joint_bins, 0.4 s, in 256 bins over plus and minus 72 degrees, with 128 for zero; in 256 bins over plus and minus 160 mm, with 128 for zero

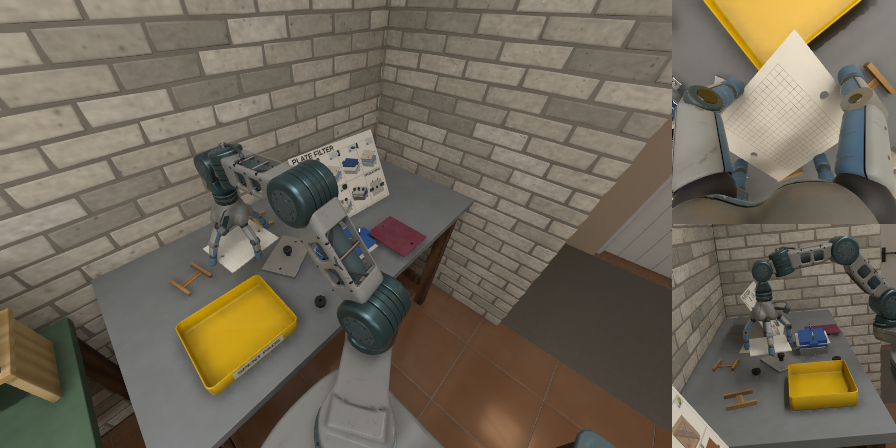R joints 57 -66 31 73 0 75 0, 603 -69 141, 1 0 -100, 99 15 1, 138, tips 0 -78 158, 97 0 156, 0 79 158, -97 0 156. Torso joints 575. Base. Camera 2 106 704, 55 -51 -66, -69 -73 0

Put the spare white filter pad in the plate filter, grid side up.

149 121 118 143 128 123 118 194 128 129 127 128 128 128 128 127 127 128 128 128 128 128 128 128
